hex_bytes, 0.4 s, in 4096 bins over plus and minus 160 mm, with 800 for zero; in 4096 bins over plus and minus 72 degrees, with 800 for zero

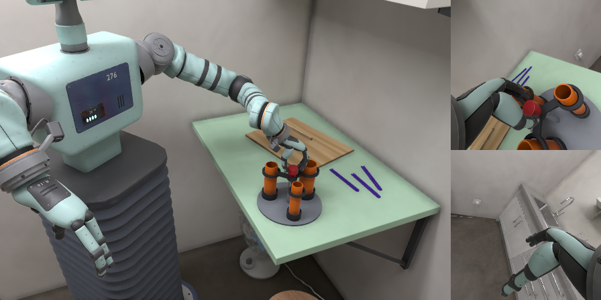R -201 363 324, 0 100 0, 84 0 -55, 81, tips 13 -10 103, 18 89 104, 3 90 105. L 191 585 819, -1 100 -1, -96 -2 -29, 31, tips 13 -18 104, 20 -61 105, 5 -61 105. Base. Camera 721, -1 54 84, 100 1 0

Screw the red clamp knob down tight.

7FE8048028008008000008008008008008008008008008007FE7FE8057FE7F891EDB180380580380180780180080C801800800800
